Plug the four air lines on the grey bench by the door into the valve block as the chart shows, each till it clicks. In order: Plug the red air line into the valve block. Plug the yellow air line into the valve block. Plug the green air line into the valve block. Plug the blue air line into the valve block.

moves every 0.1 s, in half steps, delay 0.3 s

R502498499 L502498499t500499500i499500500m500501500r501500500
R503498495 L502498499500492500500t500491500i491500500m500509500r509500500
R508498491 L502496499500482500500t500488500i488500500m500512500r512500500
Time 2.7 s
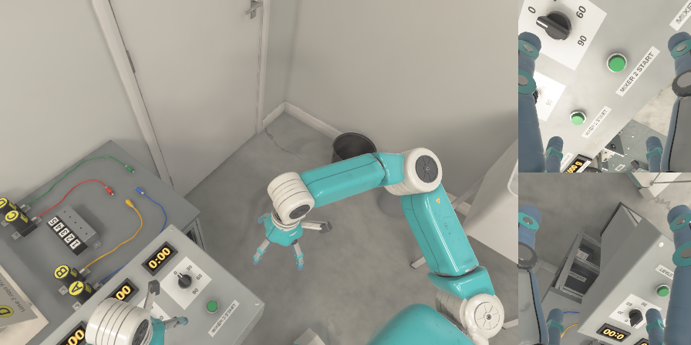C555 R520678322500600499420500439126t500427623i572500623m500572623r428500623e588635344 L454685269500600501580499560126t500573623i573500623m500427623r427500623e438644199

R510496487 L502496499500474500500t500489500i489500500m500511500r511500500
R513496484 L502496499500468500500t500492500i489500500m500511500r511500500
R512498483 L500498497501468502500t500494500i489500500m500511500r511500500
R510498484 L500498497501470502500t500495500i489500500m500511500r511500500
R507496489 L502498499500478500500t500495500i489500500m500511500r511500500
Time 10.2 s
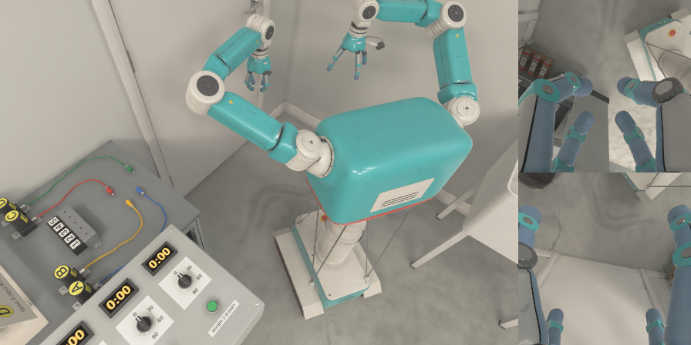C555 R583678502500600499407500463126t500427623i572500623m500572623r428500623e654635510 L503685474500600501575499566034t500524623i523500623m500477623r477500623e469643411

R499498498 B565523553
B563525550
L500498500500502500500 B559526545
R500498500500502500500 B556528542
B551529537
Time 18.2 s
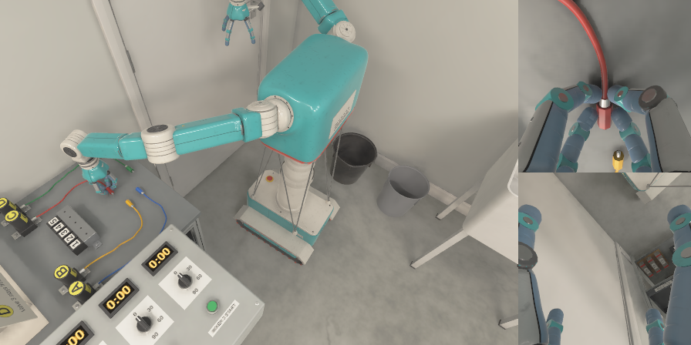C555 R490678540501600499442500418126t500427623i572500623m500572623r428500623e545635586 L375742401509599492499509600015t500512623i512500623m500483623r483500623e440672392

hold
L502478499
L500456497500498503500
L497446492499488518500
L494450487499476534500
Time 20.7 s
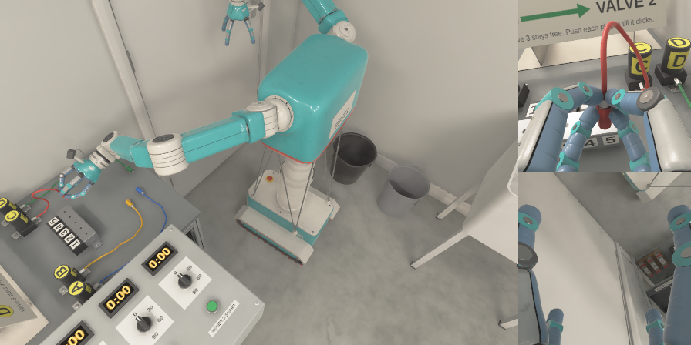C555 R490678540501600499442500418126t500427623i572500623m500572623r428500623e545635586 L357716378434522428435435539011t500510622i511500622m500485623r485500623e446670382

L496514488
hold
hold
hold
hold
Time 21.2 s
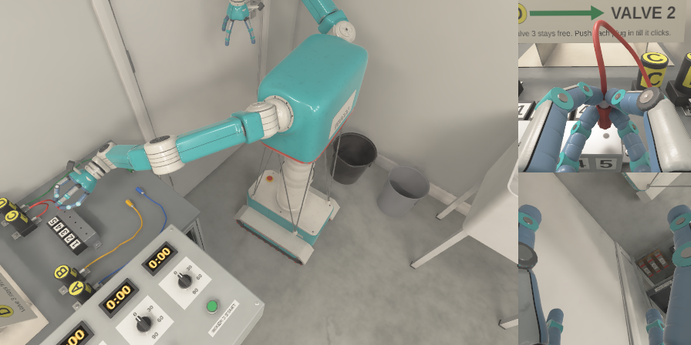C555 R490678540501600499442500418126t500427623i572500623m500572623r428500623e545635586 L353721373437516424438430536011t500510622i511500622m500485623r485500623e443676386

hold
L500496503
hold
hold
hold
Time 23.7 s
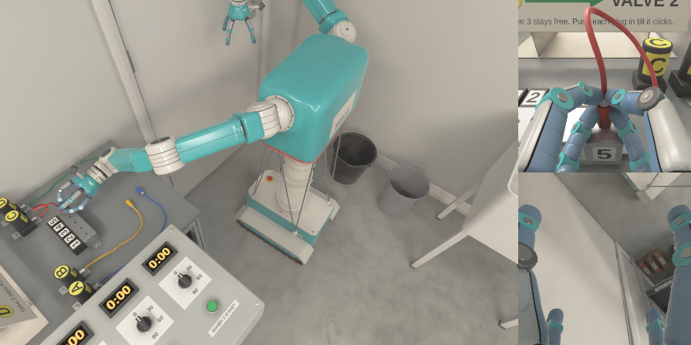C555 R491678541501600499442500418126t500427623i572500623m500572623r428500623e545635586 L353728373437516424439430536011t500510622i511500622m500485623r486500622e442680388

L499504498502500499500
hold
hold
hold
L502498499503500498500
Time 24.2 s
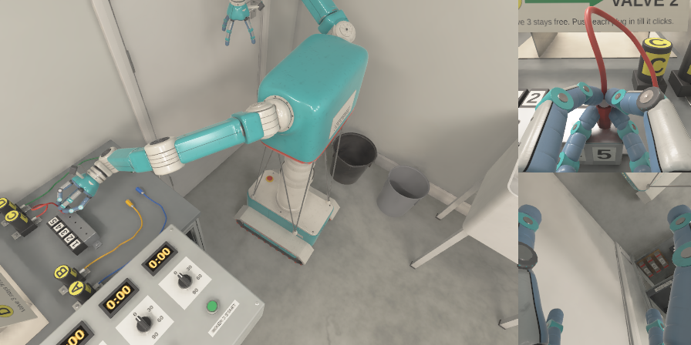C555 R490678540501600499442500418126t500427623i572500623m500572623r428500623e545635586 L353728373437517424438430536011t500510622i511500622m500485623r486500622e442680388

L502492499
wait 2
Lt500481487i473500480m500530479r529500480
L503494500t500487492i480500487m500523486r522500486
Lt500500498i496500497m500508496r507500496
Lt500510501i508500501m500496500r495500500
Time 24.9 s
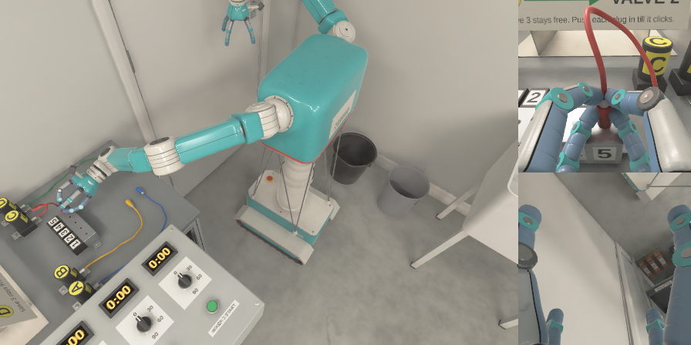C555 R490678540501600499442500418126t500427623i572500623m500572623r428500623e545635586 L353727373437518424437431535011t500510622i511500622m500485623r485500623e442679387

Lt500511501i510500501m500494500r494500500
Lt500511501i511500501m500494500r495500500
Lt500504501i506500501r496500500
Li502500500m500499500r499500500
hold
L502500499t500499500
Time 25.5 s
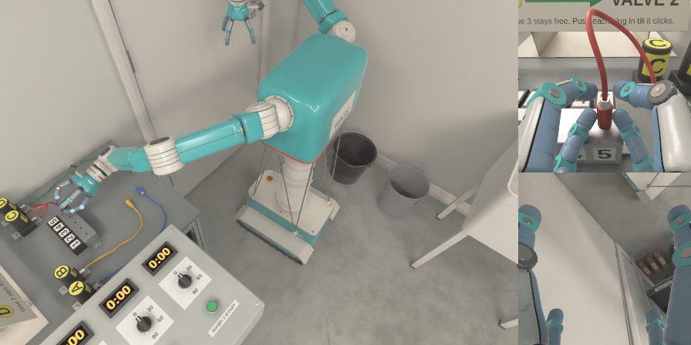C555 R490678540501600499442500418126t500427623i572500623m500572623r428500623e545635586 L353727373437518424437430535029t500522623i520500623m500479623r479500623e442679387

Lm500501500
hold
hold
L519498518t500503500i503500500m500497500r497500500
L535496538503498500500
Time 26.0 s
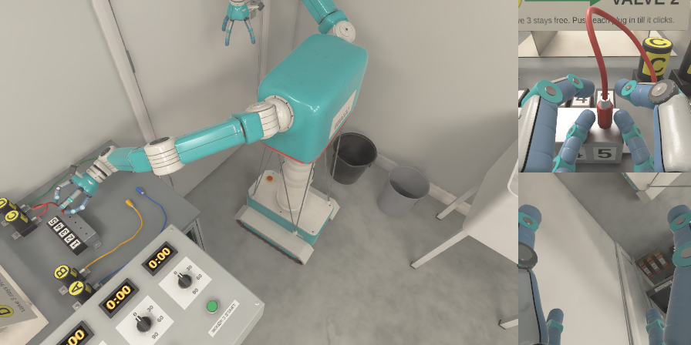C555 R490678540501600499442500418126t500427623i572500623m500572623r428500623e545635586 L353727373437518424437430535029t500521623i521500623m500479623r479500623e442679387

L541488549517486502500
L541484549534474504500
L541484539544468504500
L543486525547466504500
L543488509548466503500
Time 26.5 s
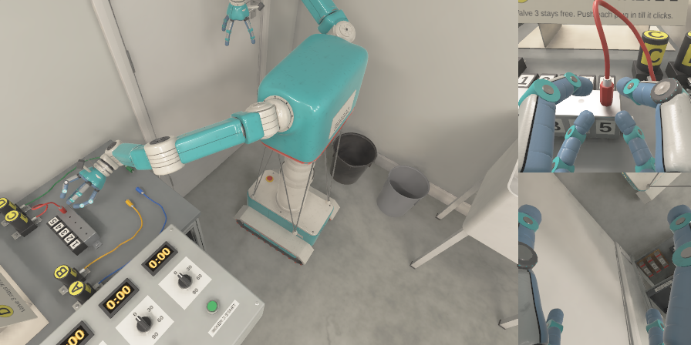C555 R490678540501600499442500418126t500427623i572500623m500572623r428500623e545635586 L360726382442525422436427524034t500524623i524500623m500477623r476500623e442676387

L542490498548464503500
L542494495548464503500
L542494492548464503500
L542494492547464504500
L542498492548464506500
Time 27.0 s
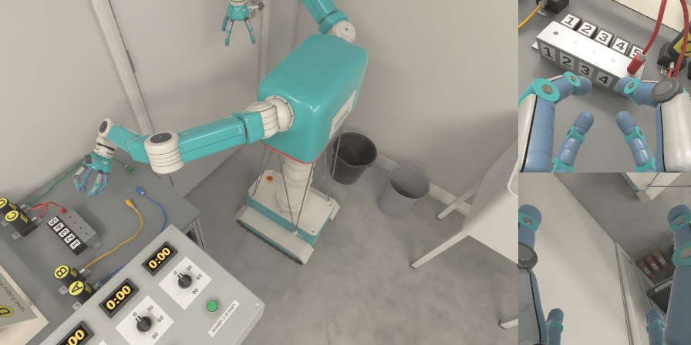C555 R490678540501600499442500418126t500427623i572500623m500572623r428500623e545635586 L372724386466558426439426470034t500524623i524500623m500476623r476500623e445670383

L542502492549464504500
L541504491548466503500
L542506492548466503500
L544508491548464503500
L544510491548464503500
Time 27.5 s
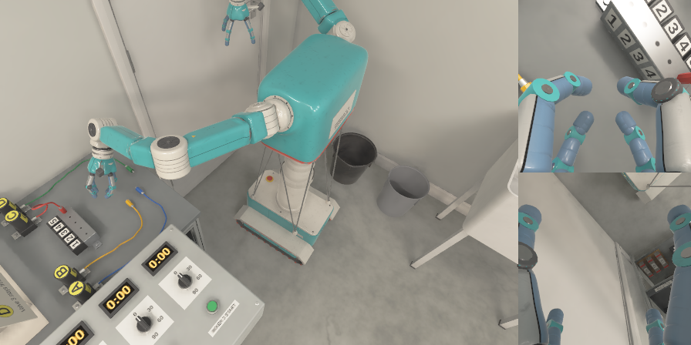C555 R490678540501600499442500418126t500427623i572500623m500572623r428500623e545635586 L384725385485586451460450423034t500524623i524500623m500476623r476500623e454664373

L542514492547466504500
L542530492544468504500
L539544492538472503500
L532542492527480502500
L523532494518488501500
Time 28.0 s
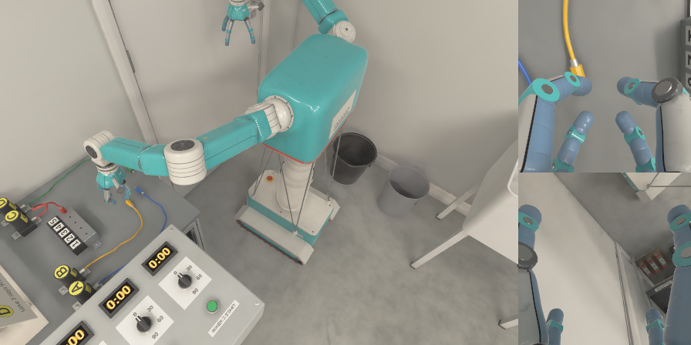C555 R490678540501600499442500418126t500427623i572500623m500572623r428500623e545635586 L395730384492599490491489401034t500524623i524500623m500476623r476500623e466655364

L513516497510494500500
L504504499503498500500
hold
hold
hold
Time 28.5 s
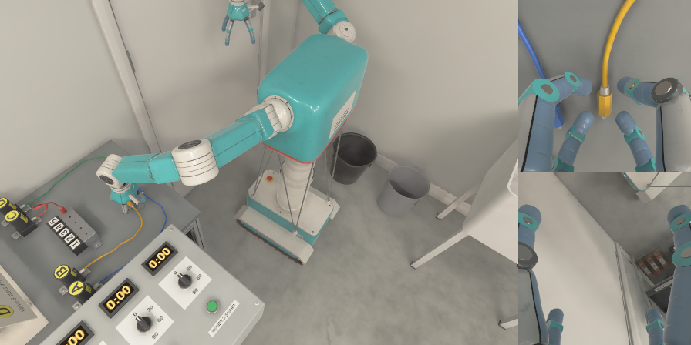C555 R490678540501600499442500418126t500427623i572500623m500572623r428500623e545635586 L402738383491599508505508400034t500524623i524500623m500476623r476500623e470653363

L500502500
L500506500501502502500
L500508497
L502508499
L502508499
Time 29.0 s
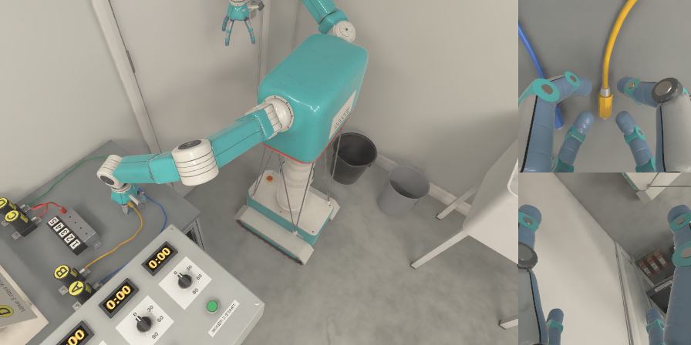C555 R490678540501600499442500418126t500427623i572500623m500572623r428500623e545635586 L401739383491599508505508400034t500524623i524500623m500476623r476500623e469653363

L502508499500502500500
L500508500
L500508500
L502498499
L500496500
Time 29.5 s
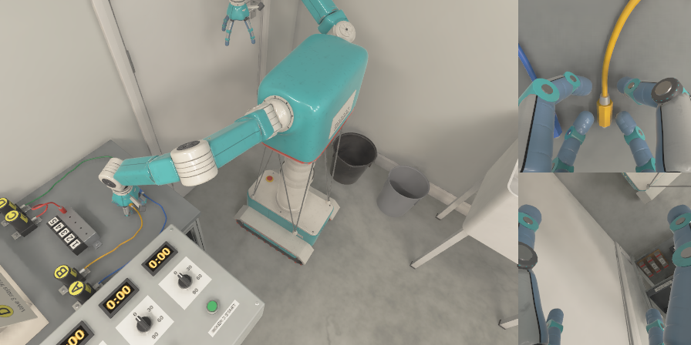C555 R490678540501600499442500418126t500427623i572500623m500572623r428500623e545635586 L402742383491599508503509400034t500524623i524500623m500476623r476500623e468654363

hold
hold
hold
hold
L500500500
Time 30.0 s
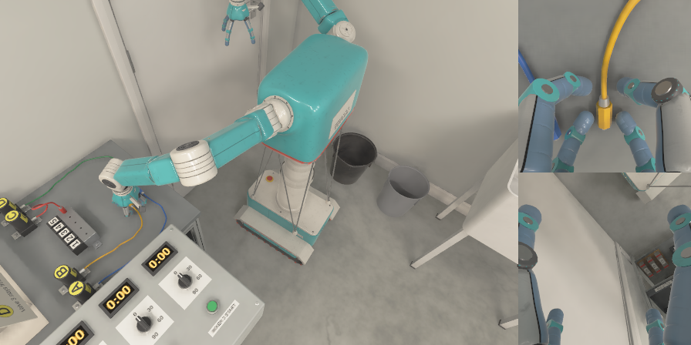C555 R490678540501600499442500418126t500427623i572500623m500572623r428500623e545635586 L401742383491599508503509400034t500524623i524500623m500476623r476500623e468654363

L500502500t500495500i497500500m500504500r503500500
Li496500500m500505500r504500500
L503502500t500495500m500505500r504500500
Lt500495500i496500500m500505500r504500500
Lt500495500i496500500m500505500r504500500
